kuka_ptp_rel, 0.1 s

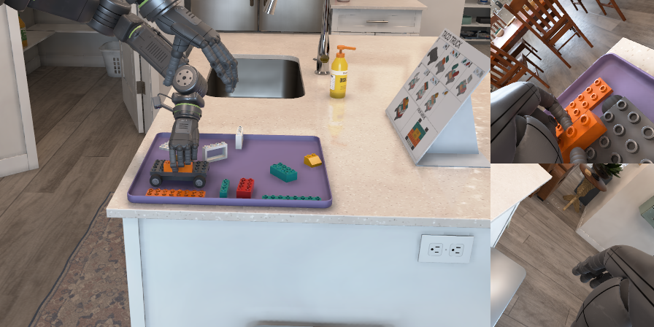R joints 120 29 -118 101 -103 61 -103, 576 -82 339, 0 0 -100, 100 0 0, 81, tips 13 -10 103, 18 89 104, 3 90 105, -11 90 102, -24 88 86. L joints 54 59 -85 89 113 -48 -76, 448 242 38, -1 -1 -100, -8 100 -1, 9, tips 14 -23 90, 16 -52 91, 5 -38 53, -9 -36 47, -19 -35 43. Torso joints 908. Base. Camera 779 -954 588, -14 91 -40, 99 15 1

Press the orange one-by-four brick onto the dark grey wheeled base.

L: PTP_REL {A1 0.45, A2 0.44, A3 0.11, A4 0.74, A5 -0.18, A6 -0.34, A7 0.67}
L: GRIP(10.6)
L: SET_index({index_x -0.5, index_y -1.2, index_z 0.0})
L: SET_middle({middle_x 0.0, middle_y 0.5, middle_z 2.0})
L: SET_little({little_x -0.1, little_y 0.5, little_z 1.5})
